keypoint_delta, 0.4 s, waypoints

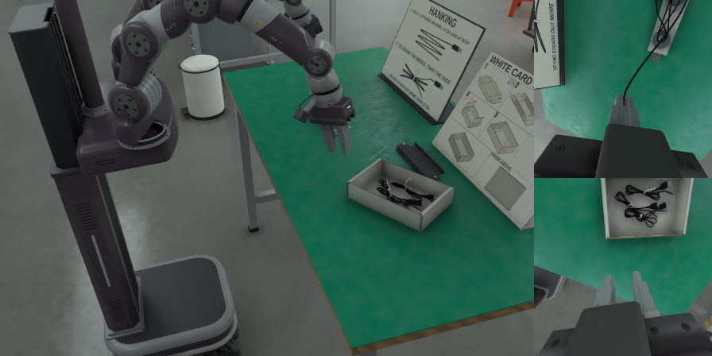R 123 648 1058, 20 98 -3, 80 -18 -58, 29. L 114 659 1665, 32 94 9, -90 33 -27, 2. Base. Camera 838, -4 56 82, 100 7 0

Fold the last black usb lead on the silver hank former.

R500500500500500500500500499 L563548512539484515530483500 B500500500
